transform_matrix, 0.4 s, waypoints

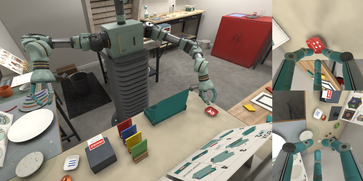R 382 -586 1155, 51 -25 -82, 73 -37 57, 25, tips 0 -21 147, 18 10 146, -18 10 147. L 672 260 928, 49 1 -87, -87 -1 -49, 25, tips 0 21 147, 17 -10 146, -18 -10 147. Base. Camera 987 -421 1549, -69 35 -63, 50 86 -7
right matrix: 0.450 0.731 0.513 0.382 0.893 -0.371 -0.255 -0.586 0.004 0.572 -0.820 1.155; gripper: 0.025; thumb: 0.000 -0.021 0.147; index: 0.018 0.010 0.146; middle: -0.018 0.010 0.147
left matrix: 0.011 -0.873 0.487 0.672 -1.000 -0.008 0.007 0.260 -0.002 -0.487 -0.873 0.928; gripper: 0.025; thumb: 0.000 0.021 0.147; index: 0.017 -0.010 0.146; middle: -0.018 -0.010 0.147
base: 0.000 0.000 0.000

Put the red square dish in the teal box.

right gripper: 0.026; index: 0.018 0.010 0.147; middle: -0.019 0.011 0.147
left matrix: 0.011 -0.874 0.487 0.680 -1.000 -0.008 0.007 0.259 -0.002 -0.487 -0.874 0.890; gripper: 0.026; thumb: 0.000 0.021 0.146; index: 0.018 -0.010 0.147; middle: -0.019 -0.010 0.147
